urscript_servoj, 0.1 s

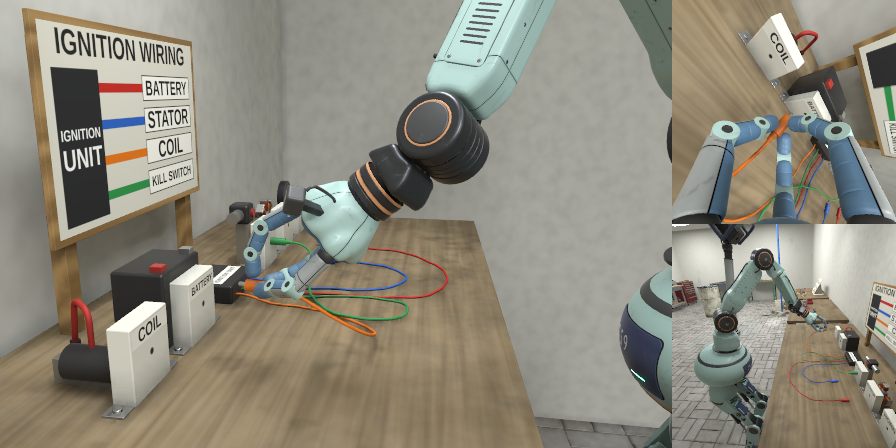R joints -32 27 116 63 -33 21, 545 228 109, 77 -4 -64, 28 -88 39, 14, tips 0 -16 145, 12 7 145, -13 8 145. Torso joints 276. Base. Camera 363 813 317, 16 -96 -23, -99 -17 0
servoj([-0.5664, 0.4776, 2.0260, 1.1070, -0.5736, 0.3714])
rq_move(230)
set_thumb([0.000, -0.016, 0.145])
set_index([0.012, 0.007, 0.145])
set_middle([-0.013, 0.008, 0.145])
set_torso([0.276])
set_base([0.000, 0.000, 0.0000])

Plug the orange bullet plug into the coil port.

servoj([-0.6095, 0.5258, 1.8928, 1.2541, -0.5528, 0.2111])
rq_move(233)
set_thumb([0.000, -0.014, 0.144])
set_index([0.012, 0.007, 0.144])
set_middle([-0.012, 0.006, 0.145])
set_base([0.000, 0.000, 0.0001])
